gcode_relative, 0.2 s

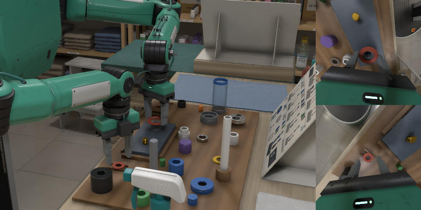R 474 -175 52, 1 1 -100, 60 80 1, 50. L 511 47 71, 1 0 -100, -89 47 0, 57. Base. Camera 860 -1105 619, -26 88 -39, 96 29 1

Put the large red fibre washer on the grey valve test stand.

T1 G91 G1 X-0.4 Y0.1 Z-1.7 A0.1 B0.0 C-0.5 S50.0
T2 G91 G1 X-0.3 Y0.0 Z-0.9 A0.0 B0.0 C0.0 S47.1
